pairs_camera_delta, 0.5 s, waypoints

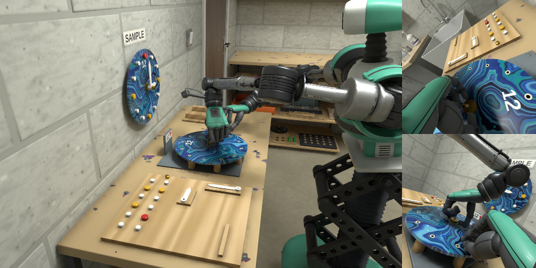R 99 -11 1145, -38 91 -15, -73 -40 -55, 0, tips 15 42 123, 22 49 125, 4 49 125, -12 50 122, -28 90 109. L 38 41 1069, 0 91 41, -11 -40 91, 18, tips 17 -24 107, 17 -70 108, 7 -44 74, -10 -40 66, -22 -40 59. Base. Camera 528, 0 -91 -42

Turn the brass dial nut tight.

R: position x=+0 y=+5 z=+3 rotation rx=+0.0 ry=+0.4 rz=-0.5 thumb thumb_x=+1 thumb_y=+5 thumb_z=-2 index index_x=-1 index_y=-6 index_z=-2 middle middle_x=+0 middle_y=-2 middle_z=-1 ring ring_x=-1 ring_y=-1 ring_z=-1 little little_x=+0 little_y=+0 little_z=+0 | L: position x=-1 y=+2 z=+0 rotation rx=+0.0 ry=-0.1 rz=-0.1 grip=-6 thumb thumb_x=-1 thumb_y=-1 thumb_z=+0 index index_x=+0 index_y=+7 index_z=+0 middle middle_x=+0 middle_y=+0 middle_z=+0 ring ring_x=+0 ring_y=+0 ring_z=+0 little little_x=+0 little_y=+0 little_z=+0 | base forward=+0 left=+0 turn_left=+0.0
